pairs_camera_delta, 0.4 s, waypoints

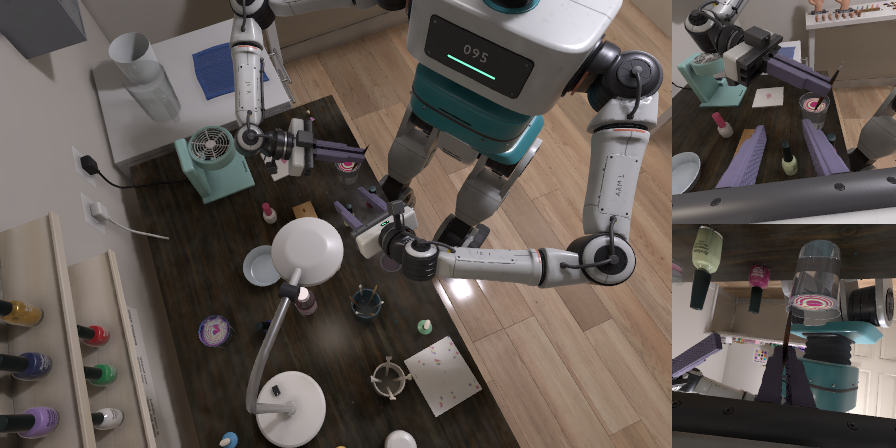R 53 -163 1001, 95 8 30, -5 -91 40, 6. L 35 -54 957, -45 -46 76, 84 -51 19, 54. Base. Camera 994, -4 -40 -91

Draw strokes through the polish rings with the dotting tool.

R: position x=-1 y=-26 z=+13 rotation rx=+0.0 ry=-0.1 rz=+0.0 grip=-6 | L: position x=+0 y=+0 z=+0 | base forward=+0 left=+0 turn_left=+0.0
